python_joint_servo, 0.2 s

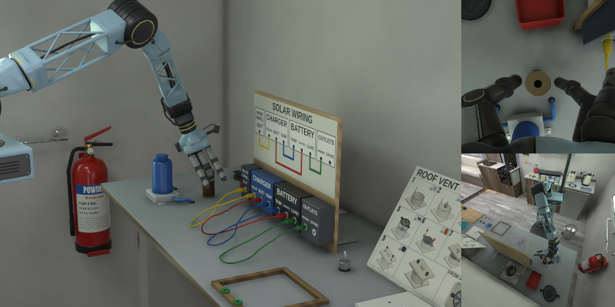R joints 5 64 31 81 108 -40 -3, 909 156 82, 34 -15 -93, -39 -92 0, 62, tips 0 -44 169, 30 124 157, 0 42 171, -30 125 157. Torso joints 660. Camera -490 -1793 780, 59 77 -25, 79 -61 0
arm.servo_j([0.079, 1.121, 0.546, 1.415, 1.890, -0.705, -0.060])
arm.gripper.move(0.062)
arm.move_thumb(0.000, -0.044, 0.169)
arm.move_index(0.030, 0.124, 0.157)
arm.move_middle(0.000, 0.042, 0.171)
arm.move_ring(-0.030, 0.125, 0.157)
torso.move(0.660)

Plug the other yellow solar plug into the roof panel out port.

arm.servo_j([0.078, 1.124, 0.543, 1.414, 1.886, -0.701, -0.056])
arm.move_thumb(0.000, -0.043, 0.168)
arm.move_middle(0.000, 0.041, 0.170)
